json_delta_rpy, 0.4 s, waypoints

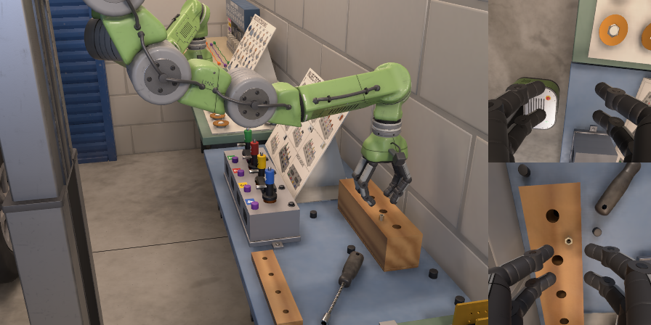R 606 -132 137, 0 0 -100, -100 3 0, 34, tips 18 -25 147, 18 25 147, -18 25 147, -18 -25 147. L 280 543 198, 0 0 -100, 100 9 0, 55, tips 18 36 147, 18 -36 146, -18 -36 147, -18 37 146. Base. Camera 131 -1096 682, 16 90 -41, 98 -18 -2

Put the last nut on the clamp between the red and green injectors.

{"right": {"position": {"x": 0.3, "y": 0.3, "z": -27.9}, "rotation": {"roll": 0.3, "pitch": -0.1, "yaw": 0.0}, "grip": 0.13, "thumb": {"thumb_x": 0.0, "thumb_y": 11.1, "thumb_z": -2.5}, "index": {"index_x": 0.0, "index_y": -13.1, "index_z": -3.0}, "middle": {"middle_x": 0.0, "middle_y": -13.1, "middle_z": -3.0}, "ring": {"ring_x": 0.0, "ring_y": 13.1, "ring_z": -3.0}}, "left": {"position": {"x": -0.2, "y": -0.1, "z": 0.1}, "thumb": {"thumb_x": 0.0, "thumb_y": 0.0, "thumb_z": -0.7}, "index": {"index_x": 0.0, "index_y": -0.1, "index_z": -0.1}, "middle": {"middle_x": 0.0, "middle_y": 0.3, "middle_z": 0.0}, "ring": {"ring_x": 0.0, "ring_y": -0.3, "ring_z": 0.2}}}
